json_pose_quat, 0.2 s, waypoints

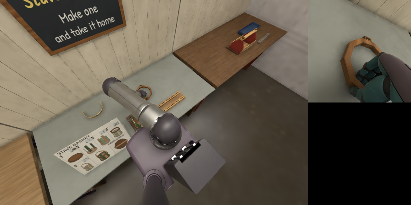R 542 -145 15, -3 -4 -100, 77 -64 0, 8, tips 17 33 124, 20 58 125, 2 56 125, -12 54 121, -27 57 108. Base. Camera -6 115 1029, 37 -29 -88, -61 -79 0
{"arm": {"position": [0.542, -0.145, 0.015], "rotation": [0.011, 0.906, 0.423, -0.023], "gripper": 0.008, "thumb": [0.017, 0.033, 0.124], "index": [0.020, 0.058, 0.125], "middle": [0.002, 0.056, 0.125], "ring": [-0.012, 0.054, 0.121], "little": [-0.027, 0.057, 0.108]}, "base": [0.000, 0.000, 0.000]}

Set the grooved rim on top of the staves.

{"arm": {"rotation": [0.010, 0.906, 0.422, -0.023], "gripper": 0.000, "thumb": [0.021, 0.078, 0.097], "index": [0.020, 0.031, 0.112], "middle": [0.005, 0.042, 0.118], "ring": [-0.012, 0.050, 0.119], "little": [-0.027, 0.056, 0.108]}}
